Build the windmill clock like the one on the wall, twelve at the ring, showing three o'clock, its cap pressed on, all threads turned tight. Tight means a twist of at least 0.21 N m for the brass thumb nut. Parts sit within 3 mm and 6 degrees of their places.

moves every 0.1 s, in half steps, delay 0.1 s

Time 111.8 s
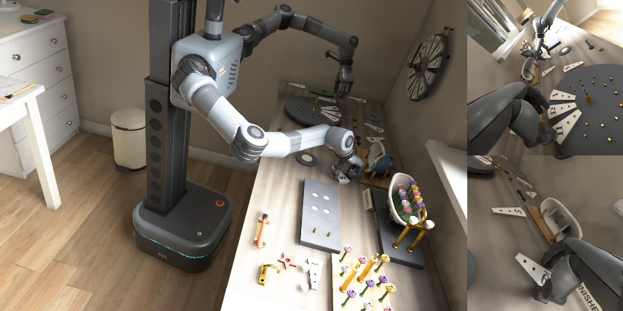C537 R635687490501600500594499534047t516514623i526577624m506578625r487541566e532632441 L653662616500600500491500600040t517482624i526425625m506425625r487460567e570591646

Ri500504500
Rt501502500
R499522498t501503500
hold
Ri500503501
R497518497i500503501
R493514496t501504501
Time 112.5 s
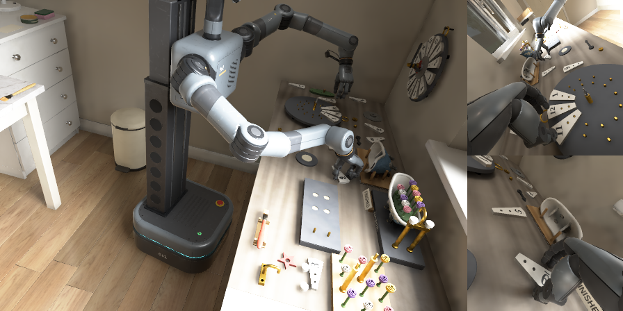C537 R635687490501600500594499534047t516514623i526578624m506578624r487541566e532632442 L652662616500600500491500600040t517482624i526425625m506425625r487460567e570591646

R489508495
R487502495
R489502495t501499500
R492502498t501497500i500498500
R494508499
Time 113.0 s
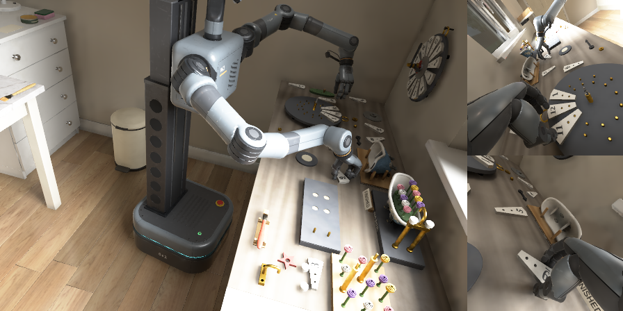C537 R633687490500600500594500534044t517519624i527582625m506578625r487541566e530632439 L653663616500600500491500600040t517482624i526425625m506425625r487460567e570591646

R497514497t500497500i500497500 L500500498
R499520498i500496500
R499522498t500496500
R497524495t499497500i500496499
R497524497i500496499 L502502500
Rt499497500i500496499
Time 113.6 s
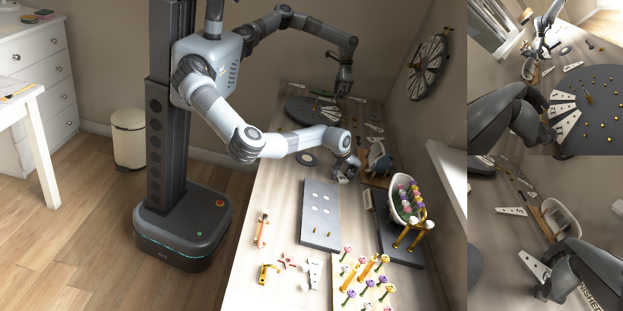C537 R633687490501600500594499534046t518516623i527580625m506578625r487541566e530632440 L653662616500600500491500600040t517482624i526425625m506425625r487460567e570591646

Ri500497500
R497522497
R497512497t499496500
R495498497i500499500
R497472497
R500446498t500501500m500499500
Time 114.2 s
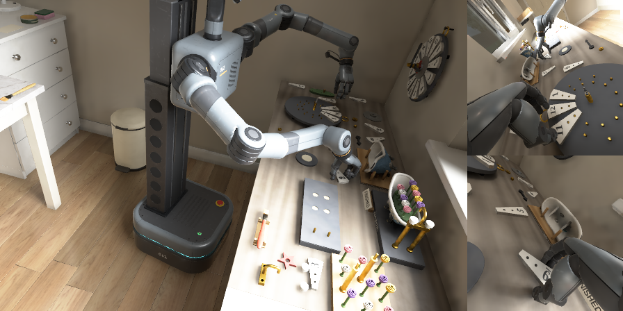C537 R632687489500600500594500534048t517513623i526576624m506579625r487541566e529632439 L653663616500600500491500600040t517482624i526425625m506425625r487460567e570591646

R500430500i500501500 L498498500
R500434500t500502500i500502500e504464493
R500450500
R500470500
R500486500
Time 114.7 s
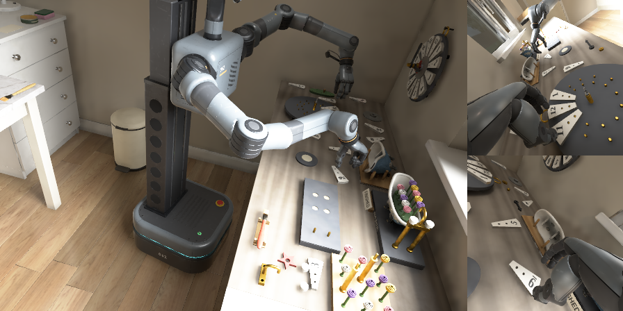C537 R632671489500600500594500534047t517515623i526578624m506578624r487541566e530624437 L653662616500600500491500600040t517482624i526425625m506425625r487460567e570591646

hold
R500500500
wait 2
R500512500t500497500i500503500m500504500
R500524500500498500500t500496500i500505500m500505500
R502544499500496500500
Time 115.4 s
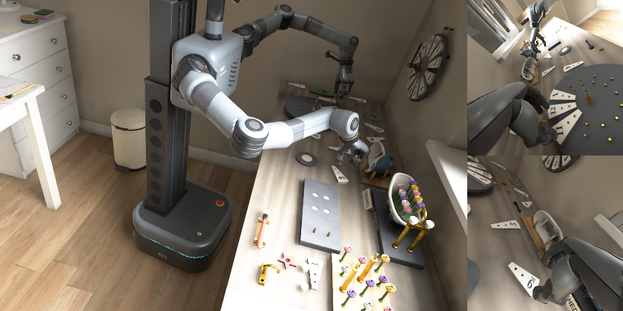C537 R632671489500600500594500534048t517514623i526578624m506579625r487541566e530624437 L653662616500600500491500600040t517482624i526425625m506425625r487460567e570591646

R504558499500496500500
R502560500500496500500
R500556500
R500544500
R500532500
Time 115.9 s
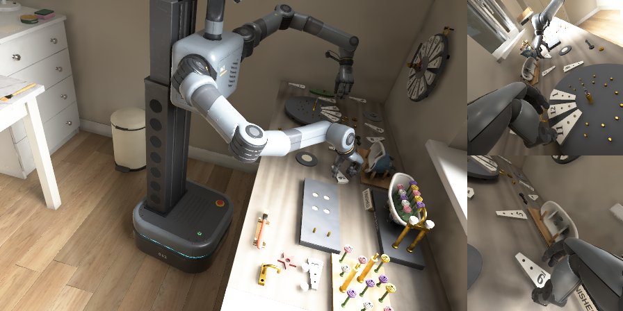C537 R633685489500600500593500537055t516511623i527583624m506583624r487541566e530631439 L653663616500600500491500600040t517482624i526425625m506425625r487460567e570591646

R500520500
R499522498
Rt501500501i500501501
hold
Ri500502501m500502501
hold
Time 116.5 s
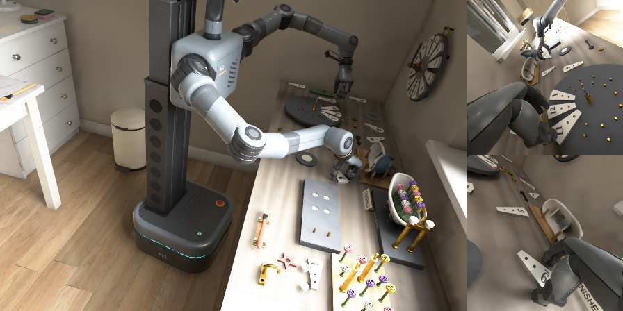C537 R633687489501600500593499537055t516511624i527581625m506583625r487541566e530632440 L652662616500600500491500600040t517482624i526425625m506425625r487460567e570591646

Rt501503500i500499500m500498500
R498518500t501508500i500496500m500496500
R500514500t501516498i499492499m500492498r500500497
R504506501t502523497i499488499m500490498
R506500501t502519497i499490499m500492498r500500497
Rt500508499i499491499m500494500r500500497
R502502500t499499501i500496500m500497501
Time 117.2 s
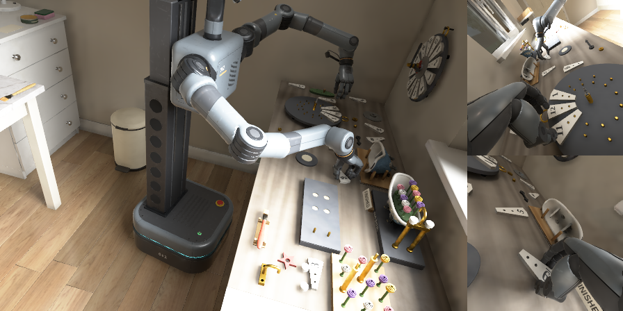C537 R634687490500600500593500537033t518525622i526574624m506575623r487541563e531632441 L653663616500600500491500600040t517482624i526425625m506425625r487460567e570591646

R500508498t499493501i500500501m500501501r500500497
R500514498i500501500r500501499
R499518498m500501500r500500502
R499522498t500493500i501507500m500505500r500500504
Rr500499504
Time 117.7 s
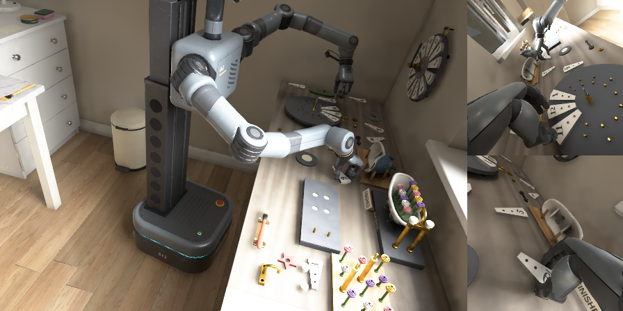C537 R635687490501600500593499537037t517521623i526572624m506575624r487541561e531632441 L653662616500600500491500600040t517482624i526425625m506425625r487460567e570591646

hold
R497522497
Rr500500501
R499522498500500502500
R500516498t500494501m500500501r500500501
R502510499t500495501i500504501r500500501e504494501
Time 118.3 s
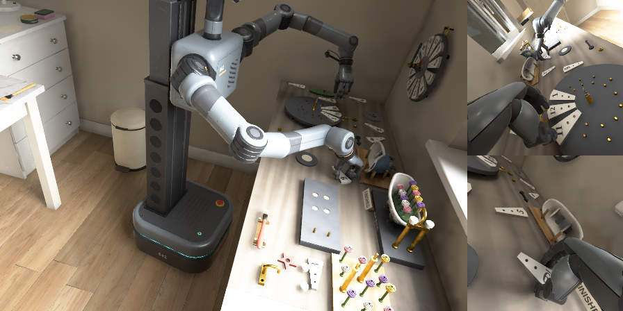C537 R635687490501600500593499537040t517520623i526574624m506579624r487540565e531632441 L652662616500600500491500600040t517482624i526425625m506425625r487460567e570591646

R506504501m500499501r500500501
R506500501
R504504501m500501500
R502512500i500502500
R500518500i500503500
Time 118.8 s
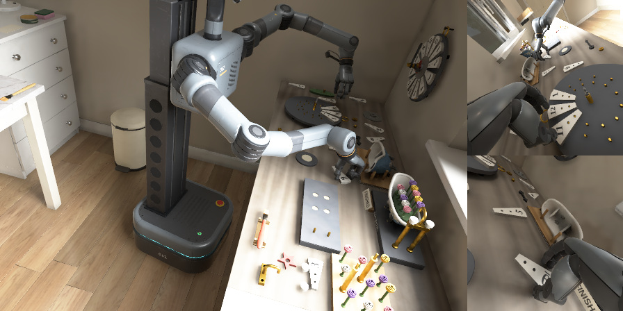C537 R636687490500600500593500537045t517515623i526576625m506577625r487540566e532631442 L653662616500600500491500600040t517482624i526425625m506425625r487460567e570591646

R500522500m500501500
hold
Ri500504500
Rt501501500i500505500
hold
Rt501502501i500505501
R495518497
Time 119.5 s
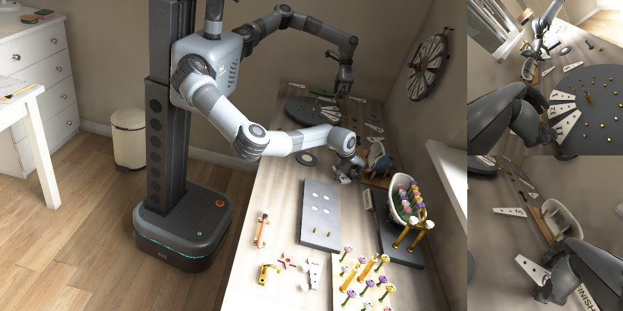C537 R636687490500600500593500537047t516514623i526577624m506578624r487540566e533631442 L652662616500600500491500600040t517482624i526425625m506425625r487460567e570591646

R491514496
R489508495
R487502495
R489502495i500499500
R491502496t500498500
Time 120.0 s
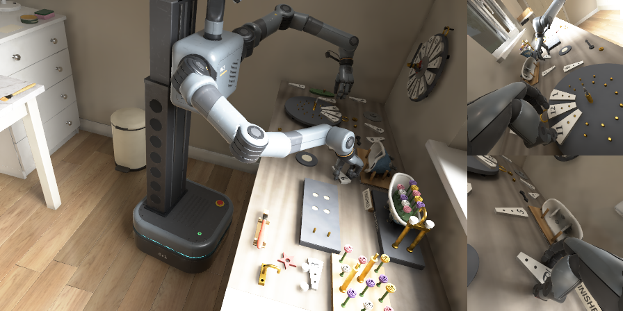C537 R634687490500600500593500537046t517518624i527582625m506578624r487540566e531631441 L653663616500600500491500600040t517482624i526425625m506425625r487460567e570591646

R494508499t500497500i500497500
R499514498i500497500 L500500498
R499518498i500496500
R497522497t500498499
R497524497t500498499i500496499 L502502499
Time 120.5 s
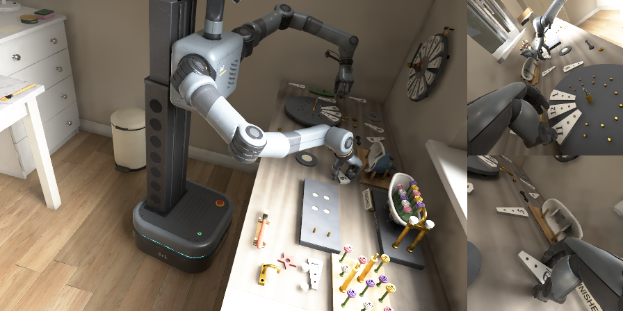C537 R634687490501600500593499537047t517516624i527580625m506578624r487540566e531631440 L653662616500600500491500600040t517482624i526425625m506425625r487460567e570591646

hold
Rt500499500i500498500
R496522499t500505500i500497500m500498500r500500499 L502502500
R496520499t500509500i500496500m500496499r500500497
R497510497t500511499i500495500m500495499
R499498498r500500497
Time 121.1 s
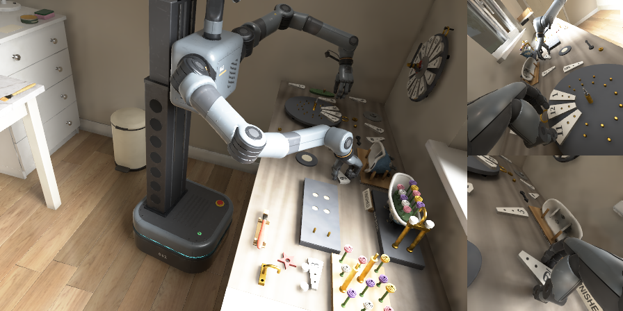C537 R633687489501600500593499537041t517520623i527580624m506575624r487540564e530632440 L653662616500600500491500600040t517482624i526425625m506425625r487460567e570591646

R500472498t501504500m500499500r500500497
R500444500t500495501i500499500m500501501r500500497
R500430500r500501499
R498436500t500494501i500502500m500503501r500500502
R500450500t500495500i500502500r500500506e503472495
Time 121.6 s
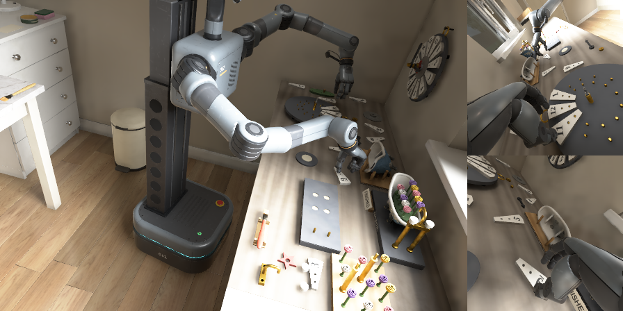C537 R633676489500600500593500537040t517519623i526576625m506576624r487541561e530628439 L653662616500600500491500600040t517482624i526425625m506425625r487460567e570591646

R500468500t500497500m500502500e503478497
R500484500r500500503
hold
hold
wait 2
R500512498t500497500i500503500m500503500
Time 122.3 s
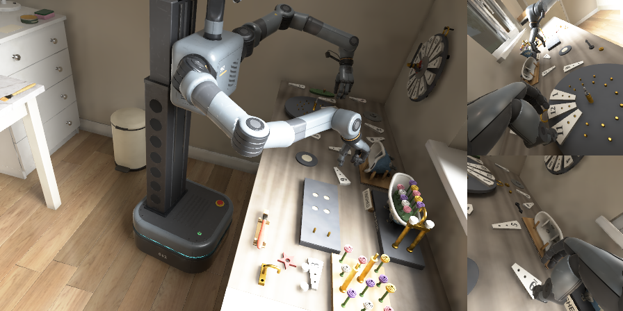C537 R633670489500600500593500537046t517516623i526578624m506578625r487540567e531623438 L653663616500600500491500600040t517482624i526425625m506425625r487460567e570591646

R503524497t500495500i500505500m500505500
R504544493500502500500m500504500
R504558491i500502500
R504562493500502500500
R503554495
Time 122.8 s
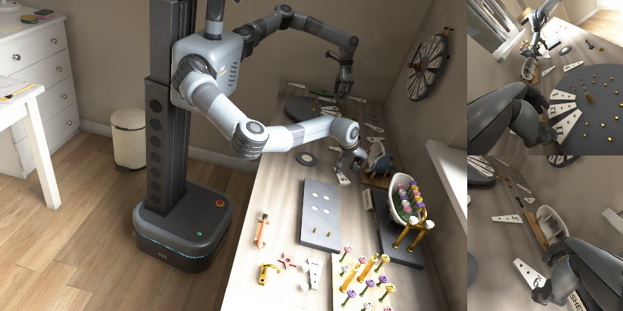C537 R634679488500600500593500536055t517511623i527582624m506582625r487540567e531627439 L653663616500600500491500600040t517482624i526425625m506425625r487460567e570591646

R501544496
R499532498
R498520500
R498522500
hold
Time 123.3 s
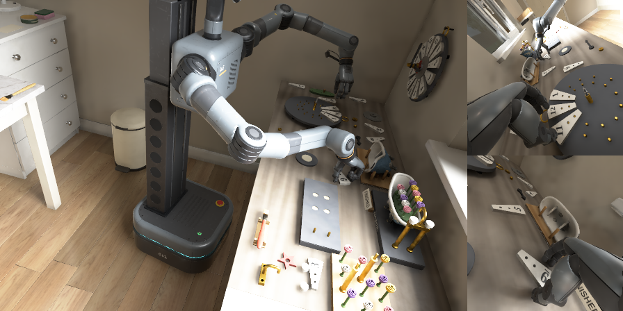C537 R635687487501600500593499536054t517511623i527582624m506582624r487540567e530632440 L653662616500600500491500600040t517482624i526425625m506425625r487460567e570591646

hold
R494518499t500502500i500500501
R493512496t500508500i500497500m500498500r500500499
R493506496t501513499i499493499m500494499r500500497
R491500496t501518498i499490499m500491498
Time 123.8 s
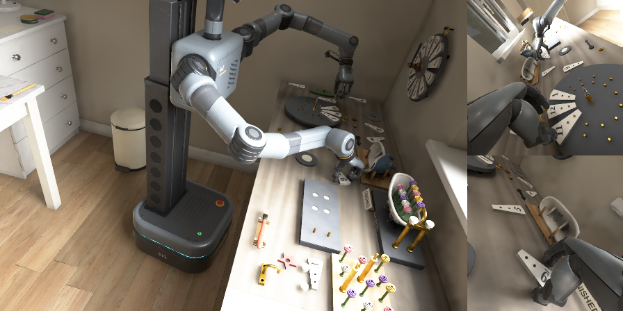C537 R634687487501600500593499536052t517513623i527582625m506581624r487540566e530632440 L653663616500600500491500600040t517482624i526425625m506425625r487460567e570591646

Rm500493499r500500497
R496502499t500503500i500498500m500498500r500500497
R498506500t500497501m500499501r500500497
R498512500t500494501i500500501m500500501
R498518500r500501500
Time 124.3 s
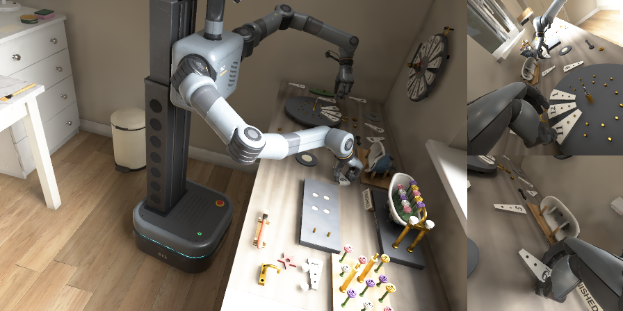C537 R633687487500600500593500536036t517524623i526575624m506576624r487540561e529632439 L653662616500600500491500600040t517482624i526425625m506425625r487460567e570591646

R496520499r500500503
R497522497
hold
Rr500500502
hold
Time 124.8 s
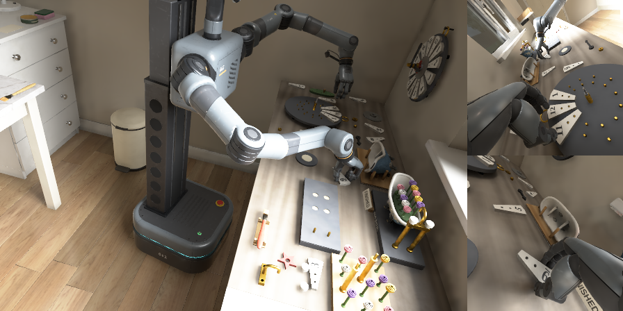C537 R633687487501600500593499536036t517522623i526574624m506576624r487540564e529632439 L653662616500600500491500600040t517482624i526425625m506425625r487460567e570591646

Rt500497501
R498518500t500499500i500501500r500500499e502498500
R502512500
R504506501t500498500i500502500m500502500
R508500502t500498500i500503500m500503500
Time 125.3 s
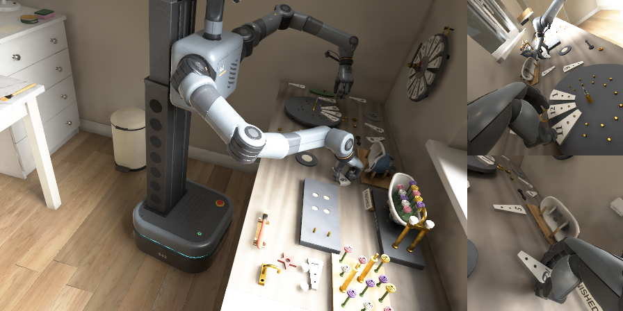C537 R634687487501600500593499536037t517521623i526573624m506575624r487541564e530631439 L653662616500600500491500600040t517482624i526425625m506425625r487460567e570591646

R508500502t500498500i500504500m500504500
R506500501
R502506500i500503500
R500512500i500502501
R498516500
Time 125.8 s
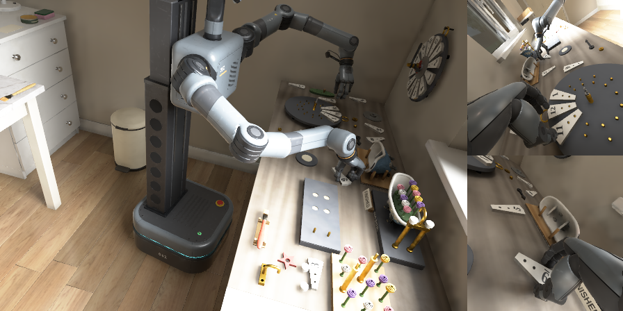C537 R635687487500600500593500536042t517519623i526576624m506578624r487540564e531631441 L653662616500600500491500600040t517482624i526425625m506425625r487460567e570591646

R500520500i500503501
R500522500m500499500
R498522500
Ri500505500
hold
R498520500i500506501
R496516499
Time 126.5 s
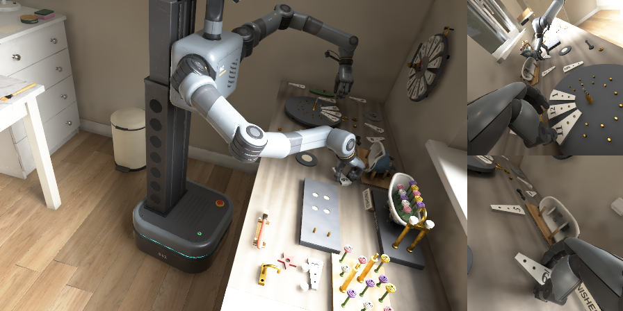C537 R635687487501600500593499536042t517518623i526576624m506578624r487540564e531631441 L652662616500600500491500600040t517482624i526425625m506425625r487460567e570591646

R494512499
R490506498t501501501
R490500498
R492500498t501500500
R494502499t500499499
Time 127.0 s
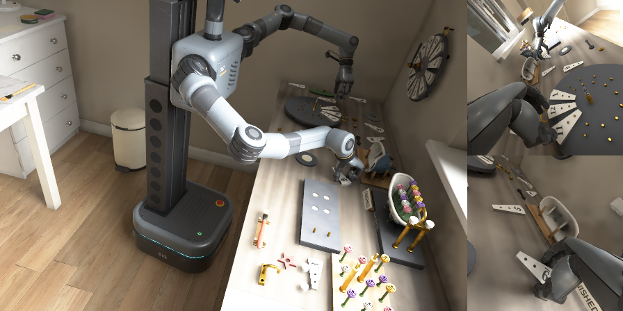C537 R634687487500600500593499536043t518519623i527580625m506578624r487540564e530631439 L653663616500600500491500600040t517482624i526425625m506425625r487460567e570591646

R496508499i500499500
R498514500i500497500
R498518500
R498522500i500496499
Ri500495499
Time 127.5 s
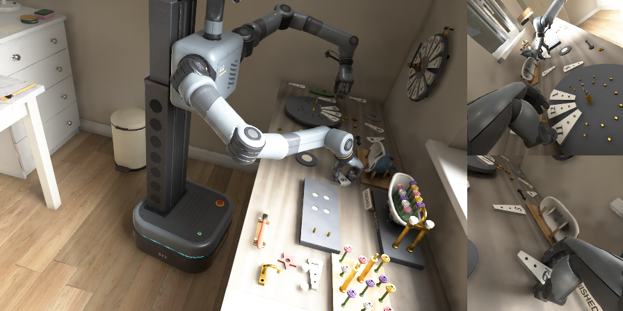C537 R634687487501600501593498536045t518518622i527581625m506578624r487540564e529632439 L653662616500600500491500600040t517482624i526425625m506425625r487460567e570591646

hold
Rt500501501i499494500
hold
Rt500502501i499494500
R497510497i499494500
R497496497i499494500
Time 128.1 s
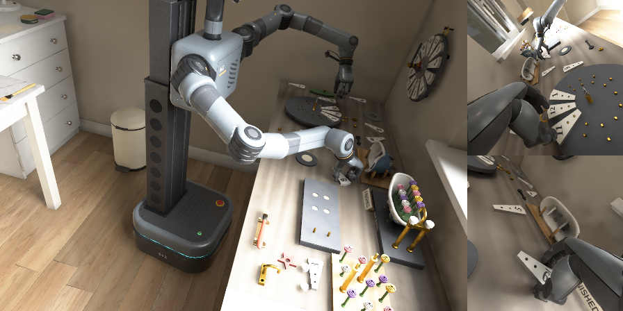C537 R634687487501600500593499536043t517519623i526579624m506578624r487540564e530632439 L653662616500600500491500600040t517482624i526425625m506425625r487460567e570591646

R499472498
R500444498
R500430500t500498500i500503500r500500501
R500436502t500497500i500504500r500500502e502466492
R500450500t500497500i500504500e503472495
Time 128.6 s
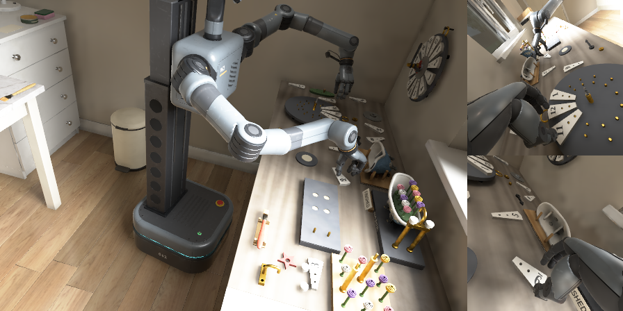C537 R633678487500600500593500536040t517519623i526574624m506578624r487540564e530627438 L653662616500600500491500600040t517482624i526425625m506425625r487460567e570591646

R500470500t500498500r500500502e499482496
R500484498
Rt500499500
hold
hold
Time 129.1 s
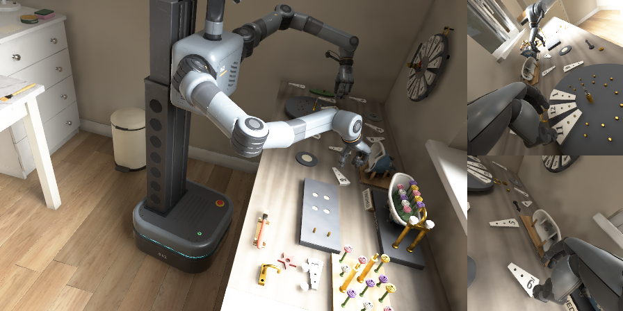C537 R633670487500600500593500536045t517516623i526577625m506578624r487540567e530623437 L653662616500600500491500600040t517482624i526425625m506425625r487460567e570592646

R500514500500498500500t500495500i500505500m500505500
R498532500500496500500
R499554498500494500500
R499568498500492500500
R498564500
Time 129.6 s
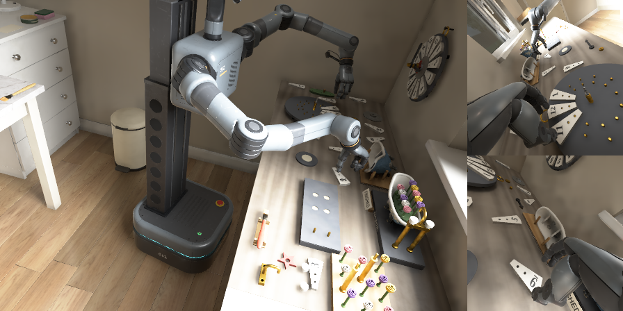C537 R633676486500600500592500538054t517512623i527582625m506582624r487540567e530626437 L653662616500600500491500600040t517482624i526425625m506425625r487460567e570592646

R499550498500496500500
R500530500
R500516500
hold
hold
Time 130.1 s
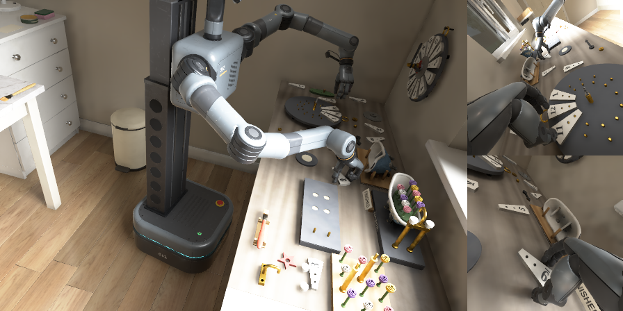C537 R633687486500600500591500542054t517511623i527581624m506583624r487540567e530631439 L653662616500600500491500600040t517482624i526425625m506425625r487460567e570591646

hold
R498500500t500506500i500495500m500495500
R498494500
Rt500506500
Rt500504500i500496500m500496500
Rt500503500i500496500m500496500
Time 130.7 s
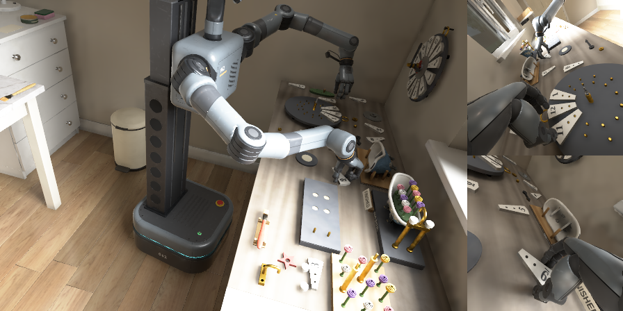C537 R633687486500600500591500542044t517517623i526577624m506578624r487540567e529631439 L653663616500600500491500600040t517482624i526425625m506425625r487460567e570592646

Rt500503500i500496500m500496500
R500504500t500503500i500496500m500496500
R500506500t500503500i500496500m500496500
R500506500t500499500i500501500m500496500
R500504500t500504500i500499500m500499500
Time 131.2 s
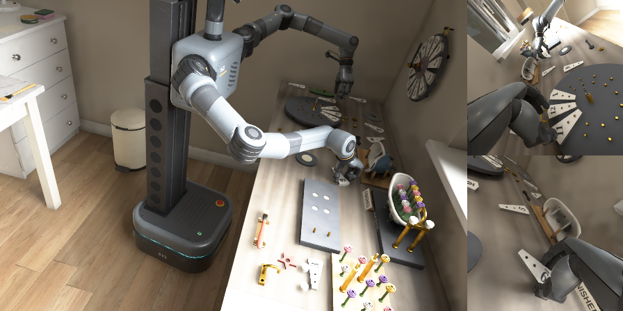C537 R633687486500600500591500542036t517520624i526572625m506572624r487540567e530631439 L653663616500600500491500600040t517482624i526425625m506425625r487460567e570592646

Rt501515497i500494499m500495498r500500498
Rt502525494i499490498m500491497r500500497
Rt502525493i499488497m500489496
R498502500t502525493i499486497m500487496r500500497
Rr500500497
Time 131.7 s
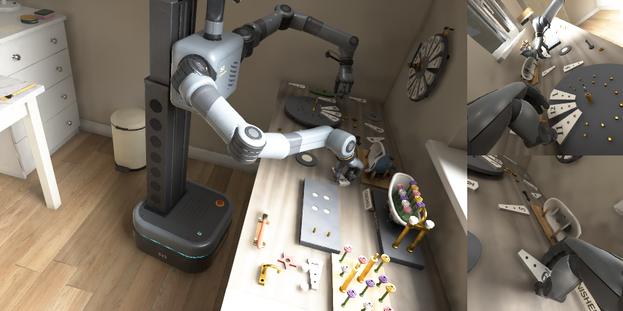C537 R633687486500600500591500542032t517523623i526571624m506572624r487540564e530631439 L653663616500600500491500600040t517482624i526425625m506425625r487460567e570592646

Rr500500497
Rr500500497
hold
Rt503525493r500501497 L499498498
R500498500 L495490488500496500500
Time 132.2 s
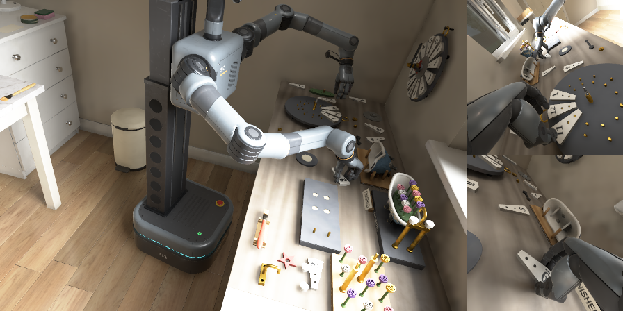C537 R633687486500600500591500542032t516522623i526571624m506572624r487541560e530631439 L653663616500600500491500600040t517482624i526425625m506425625r487460567e570592646

R498490500 L490476473500488500500
R486470505r500501499 L480450446500476500500
R471446512 L467430420500466500500
R443428524e469468466 L457430404500460500500
R422418533e460460460 L454444397500456500500
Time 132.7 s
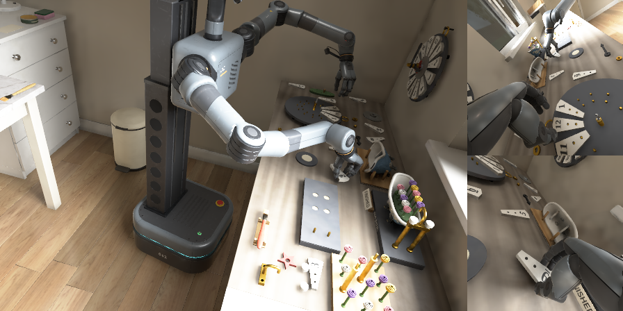C537 R630681488500600500591500542032t516522623i526571624m506571624r487542557e528629437 L649653605500600500474500597040t517482624i526425625m506425625r487460567e562589651

R415422538 L458468398500456500500
R420434535 L464488407498462500500
R443456526502500500500 L474498434498472501500
R466478515 L484500463498484501500
R486492507 L493502484498492500500
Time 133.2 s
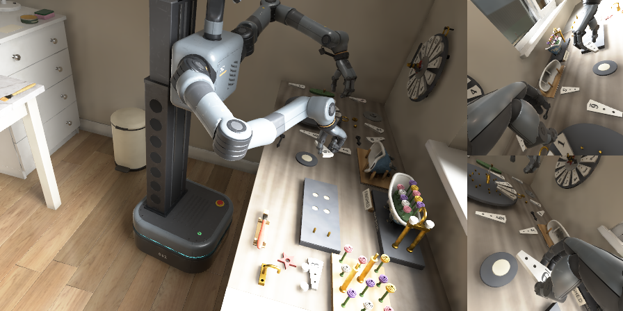C537 R609663496501600500591499541032t516522623i526571624m506571624r487542557e517621428 L638645580500600500441500581040t517482624i526425625m506425625r487460567e555588654

R497498503500500502500
hold
Rt504525493r500501499 L500500500
hold
B500500503
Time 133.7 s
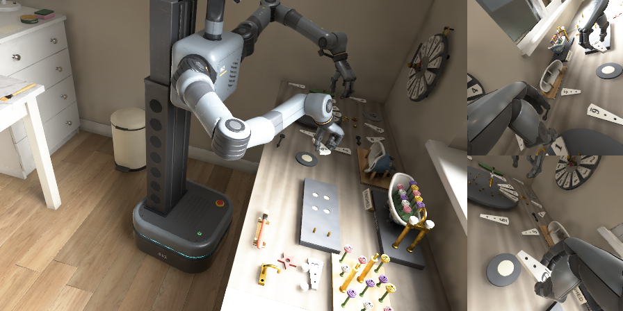C537 R608662497500600500591500541032t516522623i526571624m506571624r486543557e517620428 L638645578500600500439500580040t517482624i526425625m506425625r487460567e555588654

B500500509
B500500517
B500500525
R499500504 L499500504 B500500531
B500500537
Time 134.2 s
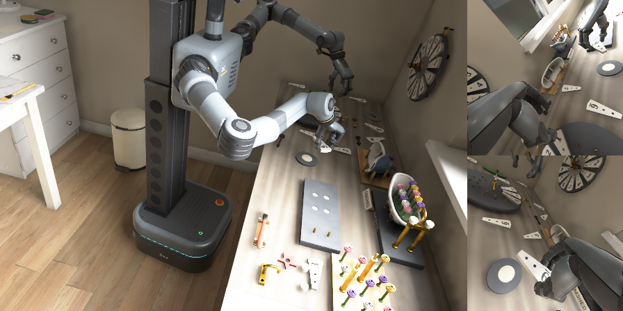C537 R610662502500600500589500545032t517522623i526571624m506571624r486543556e522620429 L636645585500600500436500577040t517482624i526425625m506425625r487460567e550588657

B500500542
B500500547
L500500502 B500500553
B500500558
B500500563
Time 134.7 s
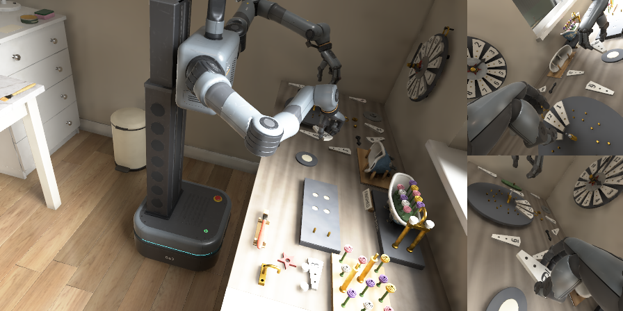C537 R616662524500600500580500560032t517522623i526571624m506571624r486543556e542620437 L628645610500600500424500565040t517482624i526425625m506425625r487460567e531588667

R500500502 B500500567
B500500572
B500500575
R500498502 B500500578
L498498501 B500500581
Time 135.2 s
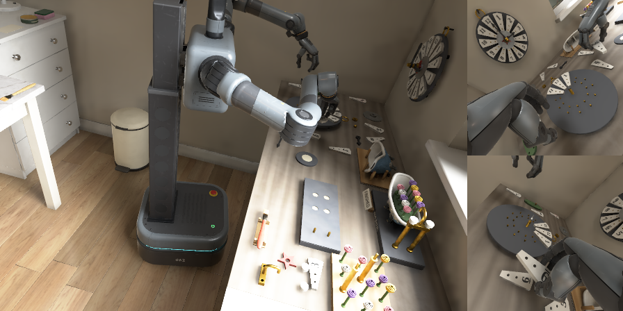C537 R618662563500600500560500580032t517522623i526571624m506571624r486543556e575620462 L605645649500600500409500541040t517482624i526425625m506425625r487460567e492588676

B500500583
B500500584
B500500585
B500500586
B500500585
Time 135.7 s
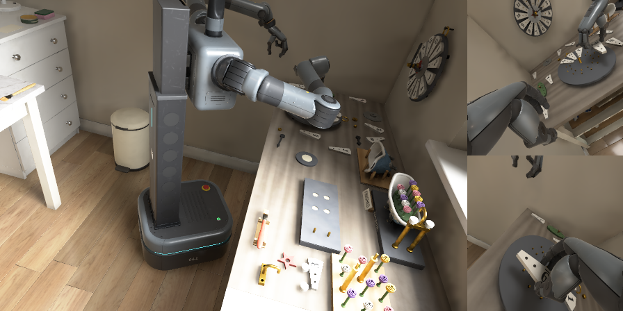C537 R609662601500600500535500594032t517522623i526571624m506571624r486543556e594620487 L572645679500600500401500514040t517482624i526425625m506425625r487460567e460588674

B500500584
B500500582
B500500581
B500500578
B500500576
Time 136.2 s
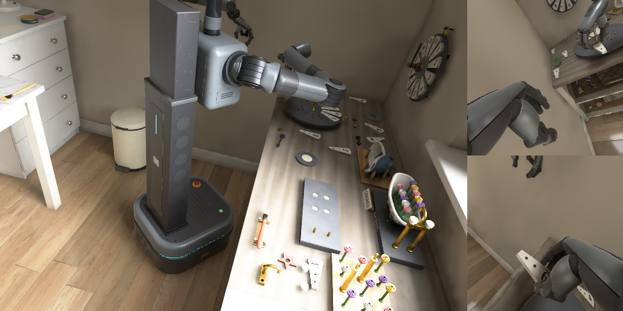C537 R587662637500600500504500600032t517522623i526571624m506571624r486543556e608620525 L528645700500600500402500482040t517482624i526425625m506425625r487460567e423588661

B500500572
B500500567
R500500498 L502500499 B500500563
B500500558
B500500554
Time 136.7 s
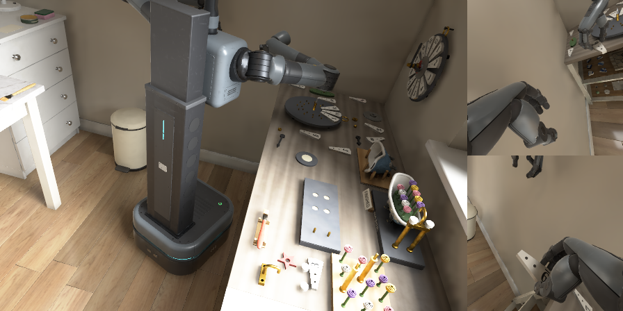C537 R558662663500600500475500597032t517522623i526571624m506571624r486543556e610620564 L483645707500600500411500455040t517482624i526425625m506425625r487460567e392588637

B500500548
B500500542
R502500499 B500500536
B500500530
L502500500 B500500523
